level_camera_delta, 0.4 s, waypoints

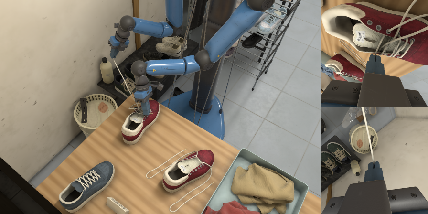R -239 1060 1118, -42 91 -4, -77 -37 -52, 2. L -48 1115 780, 14 88 -46, 39 37 84, 2. Base. Camera 2039, 1 81 59, 100 -2 0

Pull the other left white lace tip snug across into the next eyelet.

R500499500500499500498 L525485495500500500498 B500500500
